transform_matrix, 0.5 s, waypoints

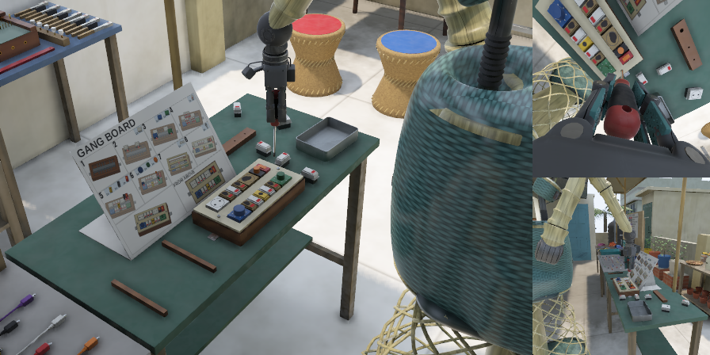R 587 -179 1033, -1 0 -100, 46 -89 0, 29. Base. Camera -111 1146 1905, 39 -71 -59, -88 -47 -2
matrix: 0.889 0.458 -0.010 0.587 0.459 -0.889 -0.002 -0.179 -0.010 -0.003 -1.000 1.033; gripper: 0.029
base: 0.000 0.000 0.000

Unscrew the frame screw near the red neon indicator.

matrix: 0.906 0.422 -0.012 0.587 0.422 -0.906 0.003 -0.181 -0.009 -0.008 -1.000 1.027; gripper: 0.000
